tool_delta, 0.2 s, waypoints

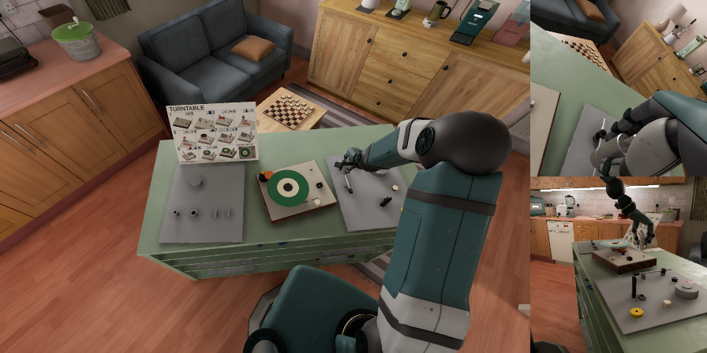R 332 743 507, 0 100 -1, 23 0 97, 16, tips 15 30 124, 24 62 126, 7 61 126. Base. Head 32 58. Camera 903, 0 85 53, 100 0 0

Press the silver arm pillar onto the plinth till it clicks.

R554513502500501490485t501512497i499493498m500495498 E501500
